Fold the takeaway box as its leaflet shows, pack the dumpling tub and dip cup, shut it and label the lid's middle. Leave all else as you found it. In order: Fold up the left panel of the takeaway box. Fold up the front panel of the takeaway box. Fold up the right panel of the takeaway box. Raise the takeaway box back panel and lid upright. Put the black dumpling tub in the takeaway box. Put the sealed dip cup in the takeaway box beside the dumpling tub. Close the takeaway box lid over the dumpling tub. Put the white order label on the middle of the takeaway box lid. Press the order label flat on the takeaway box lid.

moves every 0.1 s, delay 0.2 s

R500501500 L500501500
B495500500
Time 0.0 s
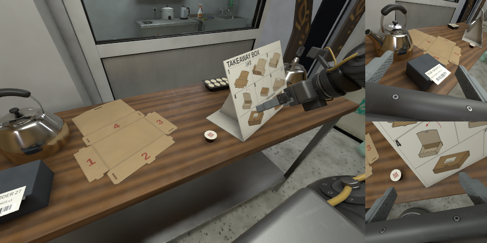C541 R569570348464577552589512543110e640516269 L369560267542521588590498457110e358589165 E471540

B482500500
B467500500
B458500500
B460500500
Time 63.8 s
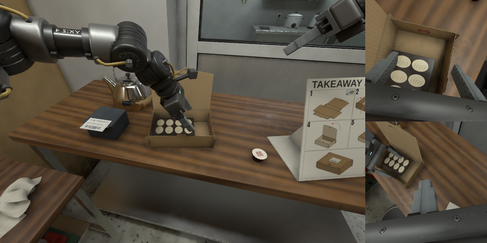C540 R566529353454575548573500569000e628505272 L508586357550586512502512401094e416516324 E507539

L553509476496497499500e548503504
L553509476496498499500e548504502
L554509476497498499500
L552509477497497500500
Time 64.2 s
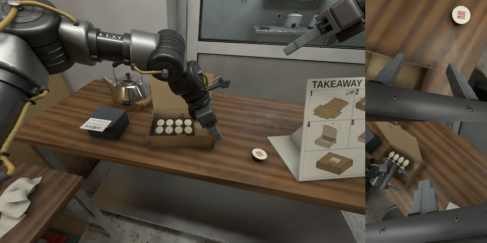C540 R566529353454575548573500569000e628505272 L532590346549586508506506400075e435516326 E507539

L549509478497497500500
L543507480498498499500
L535506484498499499500
L524504489
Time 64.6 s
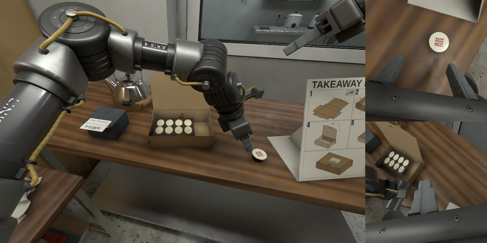C540 R566530353454575548573500569000e628505272 L551593337549587506510502400075e456519325 E507539

L511502494
hold
L499501500
L499501500500499500500
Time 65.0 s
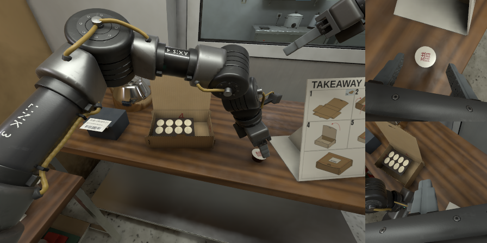C540 R566530353454575548573500569000e628505272 L561595332549587505511500401075e466521323 E507539

hold
L500501500500500500500
hold
hold
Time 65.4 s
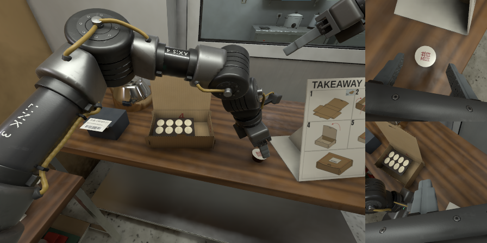C540 R566529353454575548573500569000e628505272 L561595332549587506511500401075e466521323 E507539

hold
hold
hold
L499501500
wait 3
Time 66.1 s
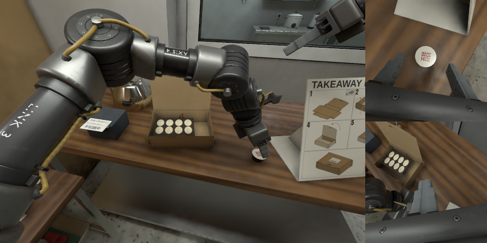C540 R566529353454575548573500569000e628505272 L561595332550587506511500401075e466521323 E507539

hold
L505510500
L510519499
L512527499
L511529500
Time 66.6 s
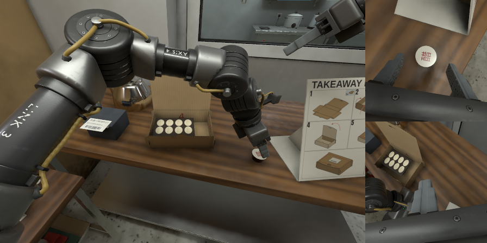C540 R566529353454575548573500569000e628505272 L562596333550587506511500401075e466522323 E507539

L508528500
L505522500
L501513500
hold
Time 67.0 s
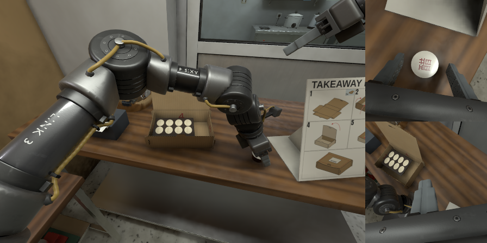C540 R566530353454575548573500569000e628505272 L566607332549587505511500401075e471530324 E507539

hold
L500500500500500500460
L500500500500500500460
L500501500500500500460
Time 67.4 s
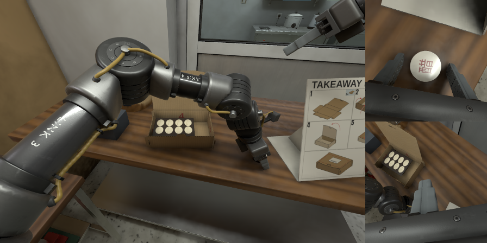C540 R566529353454575548573500569000e628505272 L566610332550587505511500401075e472532324 E507539

L500501500500500500460
L500501500500500500460
L500501500500500500490
L500500500500500500490
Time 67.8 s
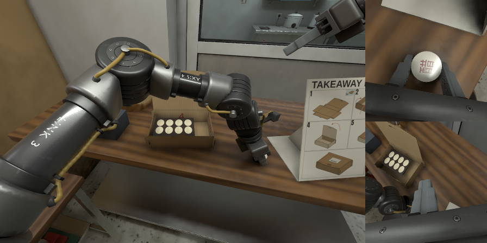C540 R566529353454575548573500569000e628505272 L566610332549587505511500401046e472532324 E507539

L500492500500500500490
L500483500
L499476499
L499474499
L500474500
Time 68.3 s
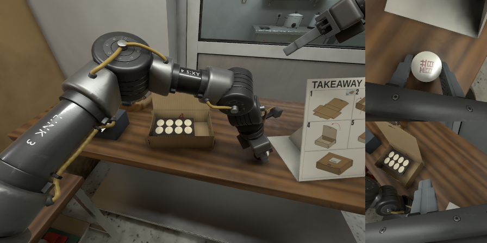C540 R566530353454575548573500569000e628505272 L567605332550587505511500401046e472529324 E507539

L500479500
L500488500
hold
hold
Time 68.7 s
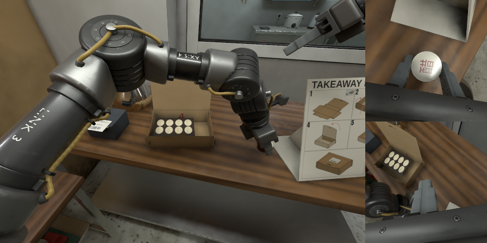C540 R566529353454575548573500569000e628505272 L566596332549587505511500401046e471523322 E507539

hold
L491495506
L480488512500501500500
L470483519500502500500e470485504
L463483521500503500500
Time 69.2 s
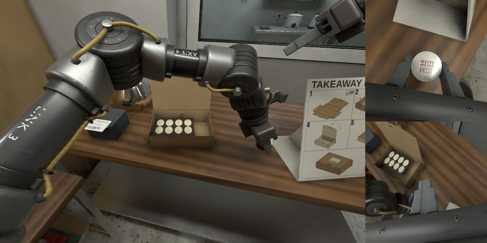C540 R566530353454575548573500569000e628505272 L564593334549587506511500401046e470522322 E507539

L458483525500503500500
L455486527500504500500
L453491530500504500500
L452497530500503500500
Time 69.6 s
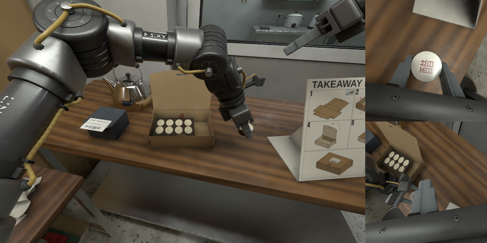C540 R566529353454575548573500569000e628505272 L549586343550587504507500400046e456517324 E507539

L454503528500503500500
L459506525499503500500
L465508522
L472508518500502501500
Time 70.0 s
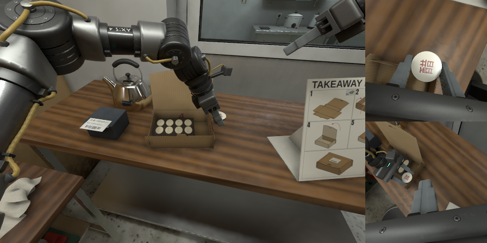C540 R566529353454575548573500569000e628505272 L530585355550586501502500400046e440516326 E507539

L484506510
hold
hold
hold
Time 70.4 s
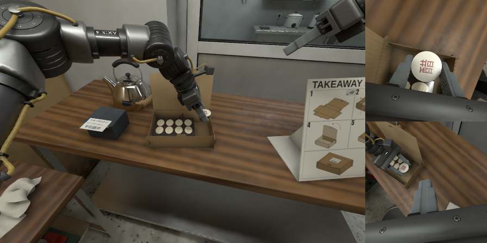C540 R566529353454575548573500569000e628505272 L521587361550587500500500400046e432518327 E507539

hold
L500509499
L500518498500501500500
L500526498
